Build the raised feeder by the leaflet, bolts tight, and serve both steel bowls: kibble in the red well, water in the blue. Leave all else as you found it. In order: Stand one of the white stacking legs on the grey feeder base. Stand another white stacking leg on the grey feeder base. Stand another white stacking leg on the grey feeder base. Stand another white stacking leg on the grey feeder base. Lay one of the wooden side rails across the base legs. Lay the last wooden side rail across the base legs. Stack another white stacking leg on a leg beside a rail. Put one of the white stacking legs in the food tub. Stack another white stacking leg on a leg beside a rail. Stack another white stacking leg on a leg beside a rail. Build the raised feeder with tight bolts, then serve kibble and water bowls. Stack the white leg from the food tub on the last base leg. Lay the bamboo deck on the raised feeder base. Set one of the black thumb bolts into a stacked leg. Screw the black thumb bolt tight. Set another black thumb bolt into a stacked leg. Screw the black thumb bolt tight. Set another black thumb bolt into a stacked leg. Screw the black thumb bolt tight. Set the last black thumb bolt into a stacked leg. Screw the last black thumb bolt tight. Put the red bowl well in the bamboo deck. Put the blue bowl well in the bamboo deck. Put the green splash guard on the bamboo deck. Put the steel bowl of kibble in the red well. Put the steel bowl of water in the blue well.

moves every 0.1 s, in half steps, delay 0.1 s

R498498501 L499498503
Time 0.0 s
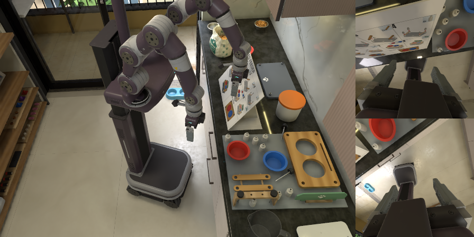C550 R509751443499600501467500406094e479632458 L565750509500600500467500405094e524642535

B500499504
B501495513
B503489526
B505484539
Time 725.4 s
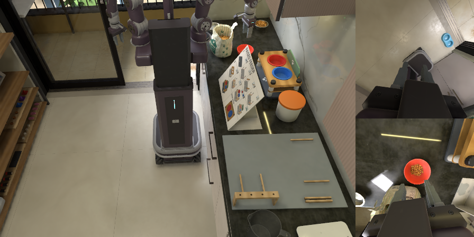C550 R607776665503600500531499405050e562665644 L387789671500600500574500567036e407667653

R549538583504492495500
R566546565504500495500
R577552548504506495500
R583554535503510493500
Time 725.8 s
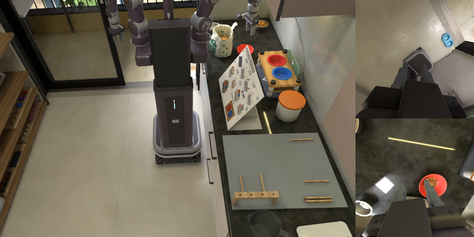C550 R618785681505600502535500406050e572675655 L387789671500600500574500567036e406667653

R586556528503510493500
R587556526503512495500
R585556525503512495500
R585554525503510495500
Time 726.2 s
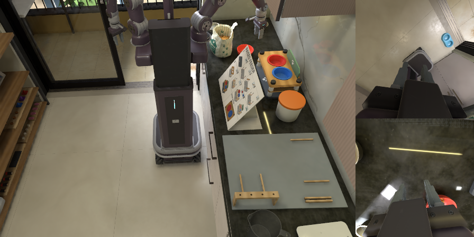C550 R636797688508600502528500404050e585690661 L387789671500600500574500567036e406667653

R582552524502510492500
R562540519501508494500
R541526511503506495500
R522510506
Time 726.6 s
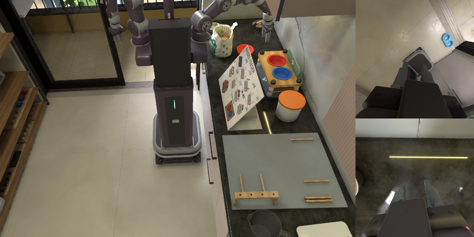C550 R650807693510599502522500402050e594708665 L387789672500600500574500567036e406667653

hold
hold
hold
hold
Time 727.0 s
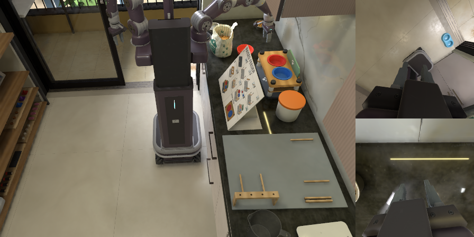C550 R652808693511599503521500402050e595711665 L387789671500600500574500567036e406667653

R499488497 L498490499e501492498
R499474497e500478500 L498476499e500476500
R499458497e500462500 L499460497e499460502
R498448499e500452500 L499450497e500450500
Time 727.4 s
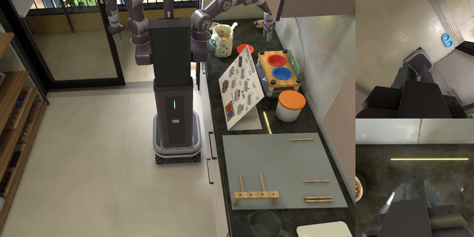C550 R652805693512599503521500402050e595709665 L387786672500600500574500567036e407665652

R498440499e500444500 L498442499e504446497
R498440499e498446499 L498442499e504446495
R496446498e500450500 L497450496e501452498
R496452498e500456500 L497456496e498456499
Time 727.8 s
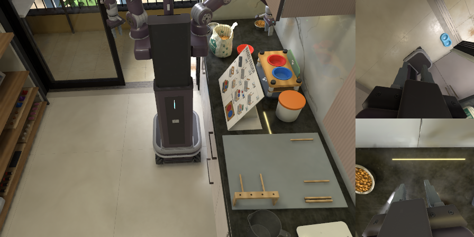C550 R652793693512599503521500402050e594698665 L387774672500600500574500567036e408654652

R498458499e502462501 L498462499e496460503
R498472499e504472502 L498474499e492470507
L498490499
hold
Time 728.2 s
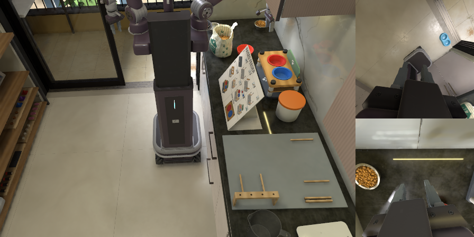C550 R652786693512599503521500402050e595690665 L387767671500600500574500567036e407646653

hold
hold
hold
B502500500
B511500500
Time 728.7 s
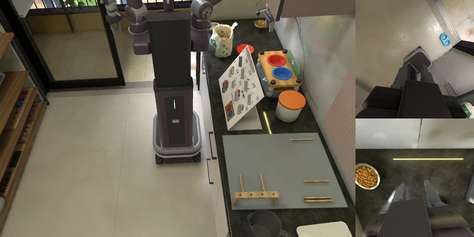C550 R652786693512599503521500402050e595689665 L387767671500600500574500567036e406645653

R498498499 B524500500
B537500500
B548500500
B556500500
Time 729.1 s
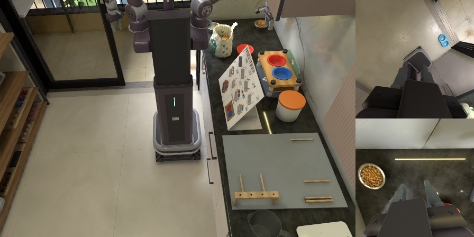C550 R652786700512599504521501402050e594689674 L387767679500600501574499567036e406645662

B560499500
B559499500
B555500500
B547500500
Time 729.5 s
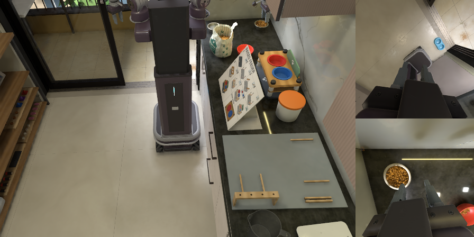C550 R651786727512599503521500402050e594689698 L386767705500600500574500567036e406645686

R496494494500500500500 B537500500
B524500500
R499496493
hold
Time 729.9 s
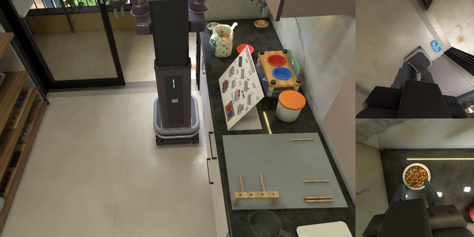C550 R651786743512599502521500402050e593689714 L386767722500600500574500567036e405645702

hold
hold
hold
hold
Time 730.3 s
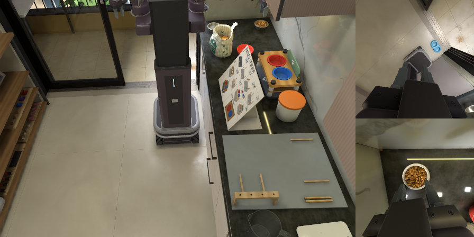C550 R651786742512599503521500402050e593689714 L386767720500600501574500567036e405645702

hold
hold
hold
hold
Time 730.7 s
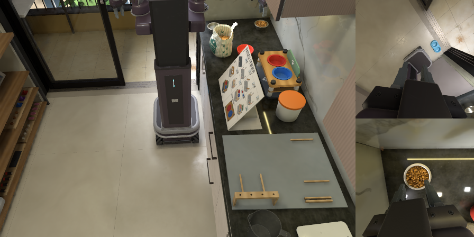C550 R651786743512599502521500402050e593689714 L386767721500600500574500567036e405645703

R498500499
R498518499
R500538500
R501546498
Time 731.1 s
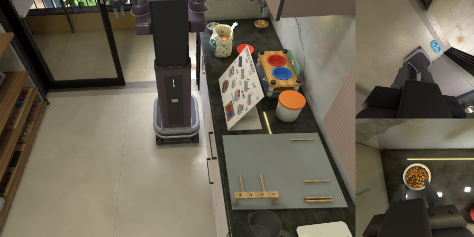C550 R651787743511599502521500402050e593691714 L386767721500600500574500567036e405645702

R501540498
R500522500
R498506499
hold
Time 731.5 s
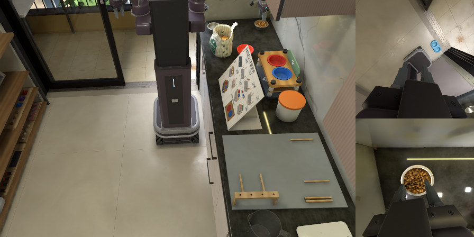C550 R651796743511599502521500402050e595698715 L386767721500600500574500567036e405645702

hold
hold
R497520492
R495542487500502500500
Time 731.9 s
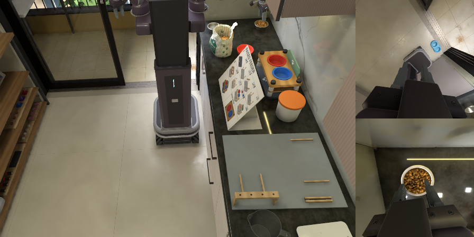C550 R651796743512599502521500402050e595698715 L386767721500600500574500567036e405645702

R499550488
R501544494500500500524
R502526496
R499508497
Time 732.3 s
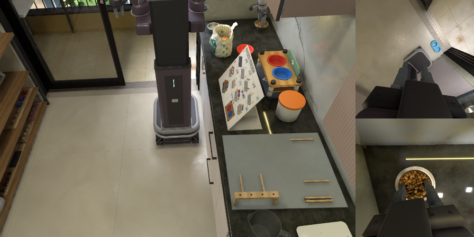C550 R651806741511599502520500402059e596706715 L386767721500600500574500567036e405645702

R499506497
hold
hold
hold
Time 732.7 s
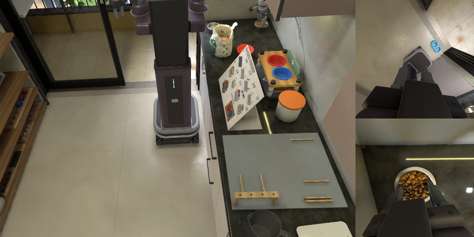C550 R651806741511599503520500402065e596707714 L385767721500600500574500567036e405645702

hold
hold
hold
hold
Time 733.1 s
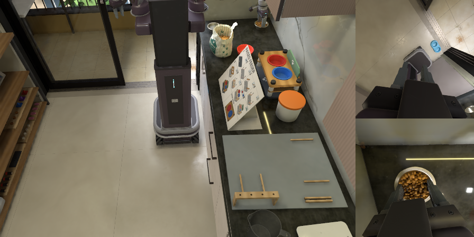C550 R651806741511599503520500402065e596706714 L385767721500600500574500567036e405645702

hold
hold
hold
hold
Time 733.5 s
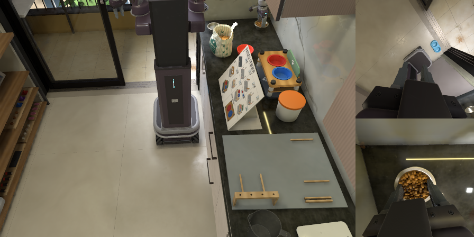C550 R651806741511599503520500402065e596706714 L385767721500600500574500567036e405645702

hold
hold
hold
hold
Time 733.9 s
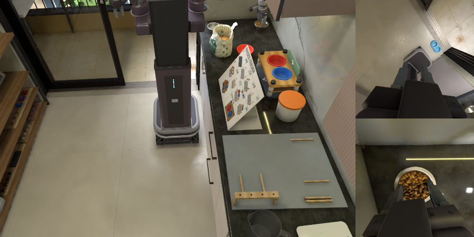C550 R651806741511599503520500402065e596706714 L385767721500600500574500567036e405645702

hold
hold
hold
hold
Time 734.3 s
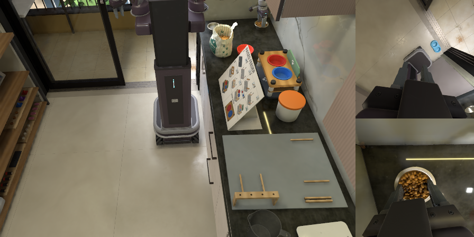C550 R651806741511599503520500402065e596706714 L385767721500600500574500567036e405645702

hold
hold
hold
hold
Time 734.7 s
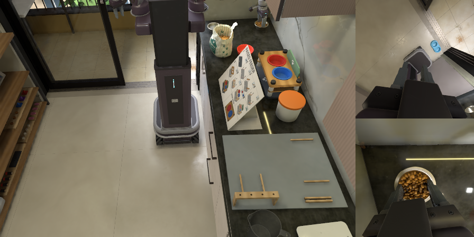C550 R651806741511599503520500402065e596706714 L385767721500600500574500567036e405645702

hold
hold
hold
hold
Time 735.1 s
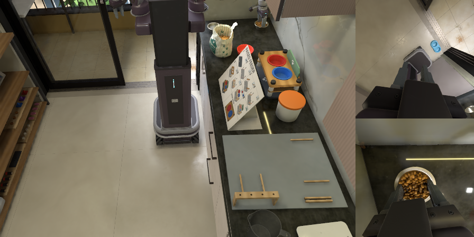C550 R651806741511599503520500402065e596706714 L385767721500600500574500567036e405645702

hold
hold
hold
hold
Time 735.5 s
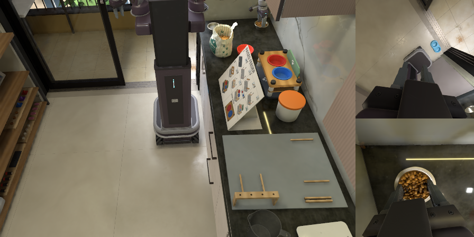C550 R651806741511599503520500402065e596706714 L385767721500600500574500567036e405645702

hold
hold
hold
hold
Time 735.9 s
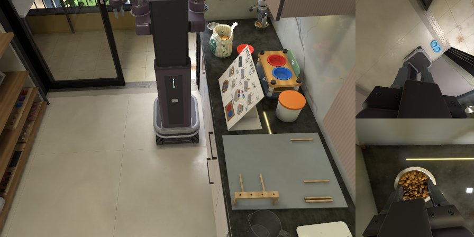C550 R651806741511599503520500402065e596706714 L385767721500600500574500567036e405645702

hold
hold
hold
hold
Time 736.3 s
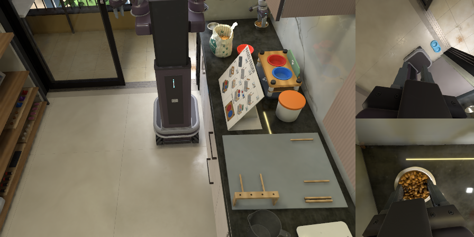C550 R651806741511599503520500402065e596706714 L385767721500600500574500567036e405645702

hold
hold
hold
hold
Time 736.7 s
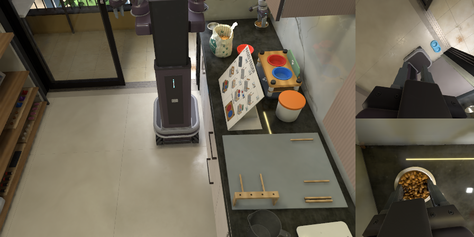C550 R651806741511599503520500402065e596706714 L385767721500600500574500567036e405645702

hold
hold
hold
hold
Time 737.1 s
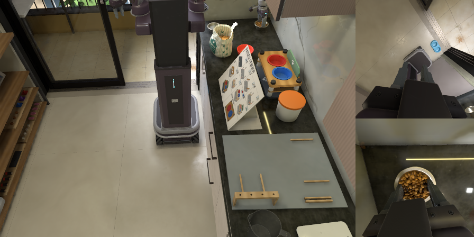C550 R651806741511599503520500402065e596706714 L385767721500600500574500567036e405645702

hold
hold
hold
hold
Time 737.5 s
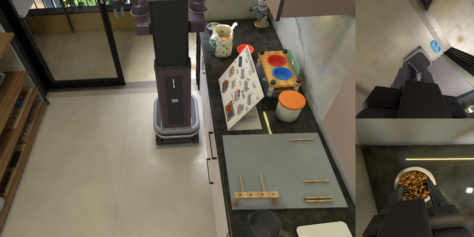C550 R651806741511599503520500402065e596706714 L385767721500600500574500567036e405645702

hold
hold
hold
hold
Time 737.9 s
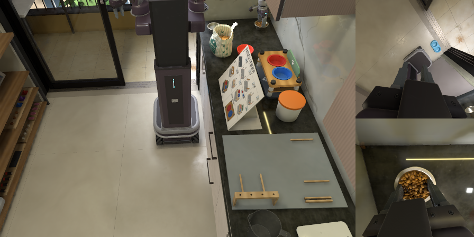C550 R651806741511599503520500402065e596706714 L385767721500600500574500567036e405645702

hold
hold
hold
hold
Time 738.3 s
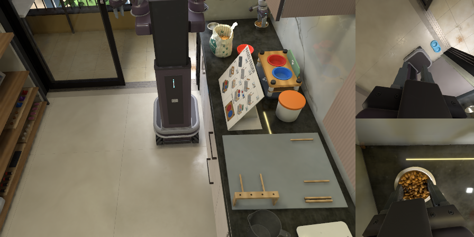C550 R651806741512599503520500402065e596706714 L385767721500600500574500567036e405645702

hold
hold
hold
hold
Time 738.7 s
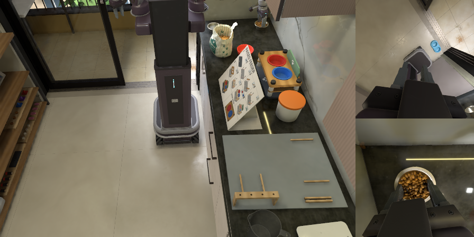C550 R651806741512599503520500402065e596706714 L385767721500600500574500567036e405645702

hold
hold
hold
hold
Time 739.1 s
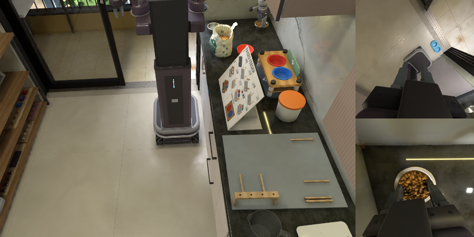C550 R651806741512599503520500402065e596706714 L385767721500600500574500567036e405645702

hold
hold
hold
hold
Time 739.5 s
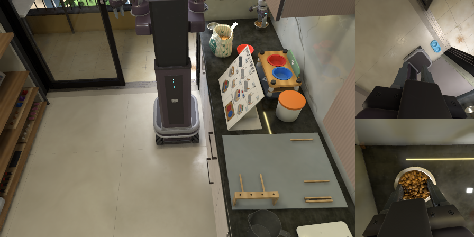C550 R651806741512599503520500402065e596706714 L385767721500600500574500567036e405645702

hold
hold
hold
hold
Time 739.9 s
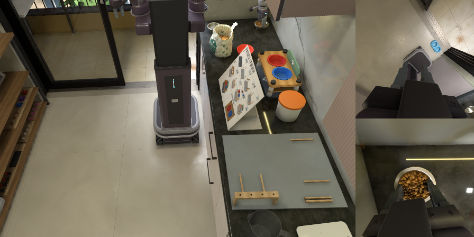C550 R652806741512599503520500402065e596706714 L385767721500600500574500567036e405645702

hold
hold
hold
hold
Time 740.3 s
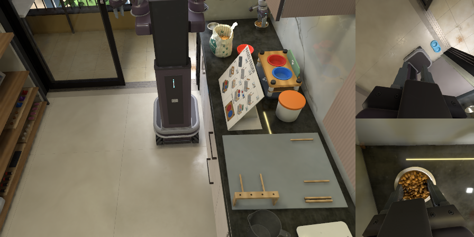C550 R652806741512599503520500402065e596706714 L385767721500600500574500567036e405645702

hold
hold
hold
hold
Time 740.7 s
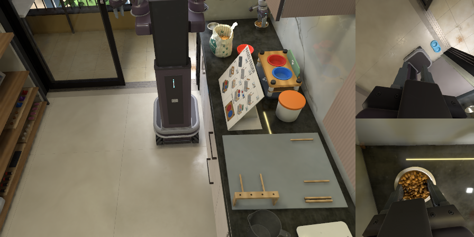C550 R652806741512599503520500402065e596706714 L385767721500600500574500567036e405645702

hold
hold
hold
hold
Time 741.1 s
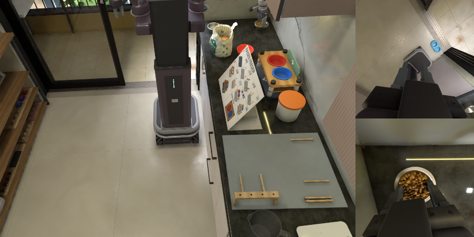C550 R652806741512599503520500402065e596706714 L385767721500600500574500567036e405645702

hold
hold
R496484498
R491462500
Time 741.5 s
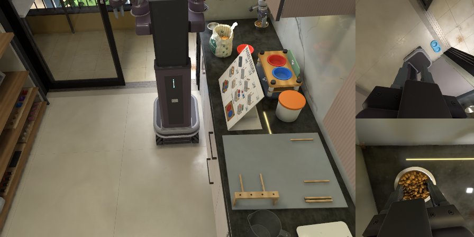C550 R652806741512599503520500402065e596706714 L385767721500600500574500567036e405645702

R472450511500502500500
R444458520500504500500
R424478528500504500500
R416498533500504500500
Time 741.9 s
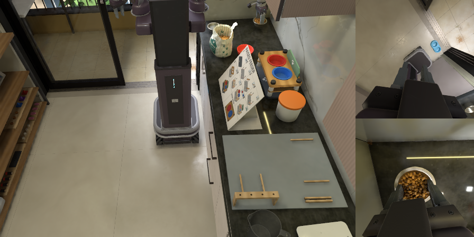C550 R646799743511599502519500402065e593696716 L386767721500600500574500567036e405645702

R415510535501504503500
R416510533
R416510533503502504500
R414508532505502504500
